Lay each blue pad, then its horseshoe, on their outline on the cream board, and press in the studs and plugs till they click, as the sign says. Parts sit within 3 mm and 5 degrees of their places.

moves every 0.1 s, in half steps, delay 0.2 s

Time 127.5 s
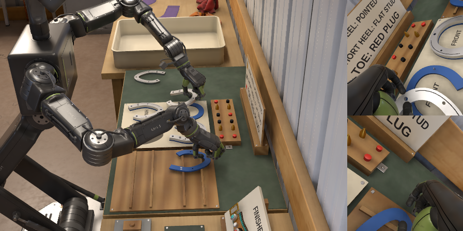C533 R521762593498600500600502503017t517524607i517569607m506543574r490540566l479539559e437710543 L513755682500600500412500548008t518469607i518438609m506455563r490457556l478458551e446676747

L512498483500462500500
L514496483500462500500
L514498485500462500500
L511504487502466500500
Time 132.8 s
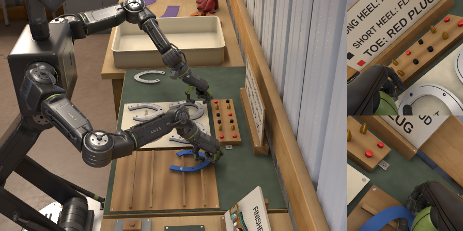C533 R521765593498600500600502502008t518530606i518562607m506543571r490540563l479539557e437712544 L515756679501600496401501515016t517475606i517431608m506457573r490459563l478461556e449678743

R467458531m500500497r500500497l500500498 L469496533498536500500r500500502
R442468555t500506497i501493497m500500497r500500497l500500498 L469496533498536500500r500500502l501500502
R429482567 L467498533500538500500
R425490571m500500497r500501497l500501498 L467498533500538500500r500501501e470508539
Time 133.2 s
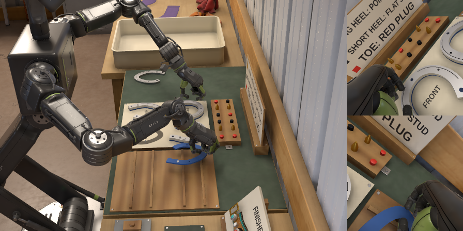C533 R514757599498600500600502502008t518530607i518562608m506544567r490540560l479540554e436710543 L509756686500600496409501542016t517475606i517431608m506456574r490459565l478461558e443676752

R422496575 L469498531500538500500e470518539
R422498575 L469498531500538500500
R420500575m500501498r500501499l500501498e519512528 L469496531500538500500
R420500575 L469498531500538500500
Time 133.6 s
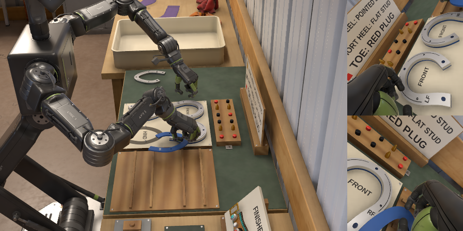C533 R498756615499600500600501502008t517530607i518562608m506544564r490541557l479541552e438713545 L502756693498600497424501565016t517475606i517431608m506456574r490460566l479461559e436678761

R425498571500498500500 L469498531500538500500
R429504565r499501499 L467498531500538500500
R447512549 L467498531500538500500
R467520529 L469498531500538498500
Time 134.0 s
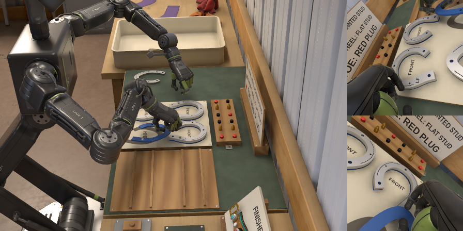C533 R482757630499600500600501503008t517530607i518562608m506545563r490542556l478541551e443717554 L495756700497600497445501584016t517475606i517431608m506456574r490460566l479461559e430684767

R485514511 L469498531500538498500
R496504502 L469498529500538500500
L469498529500538500500
R498498498 L469498529500536500500e493500505
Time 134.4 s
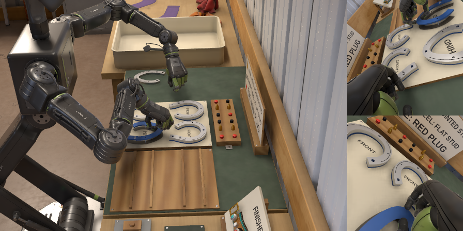C533 R477760634499600500600501503008t517530607i518562608m506545563r490542556l478541551e444720557 L489756707497600498471501596016t517475606i517431608m506456574r490460566l479461559e425688771

L469496531500536500500e491500505
L469496531500538500500e491504505
L467498529500538500500e494506503
L469498529500538498500e498502502
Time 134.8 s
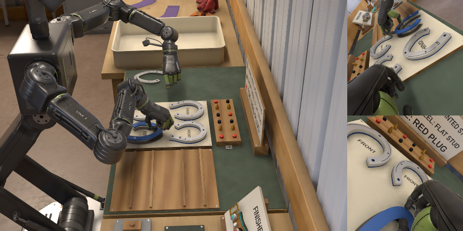C533 R477760634499600500600501503008t517530607i518562608m506545563r490542556l478541551e444720557 L482756714496600498498502600016t517475606i517431608m506456574r490460566l479461559e423689773

L469498529500536500500
L469498531500536500500
L469498531500536498500
L467500531500538498500
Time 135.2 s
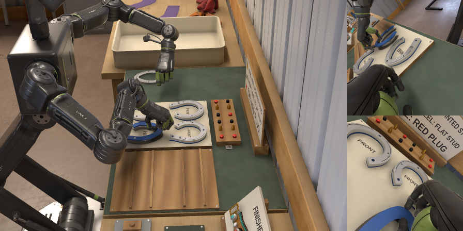C533 R477760634498600500600502503008t517530607i518562608m506545563r490542556l478541551e444720557 L476756721497600499526502597016t517475606i517431608m506456574r490460566l479461559e422690773

L467498529500538500500
L469496529500536500500
L469498529500536498500
L469498529500536498500e496490504
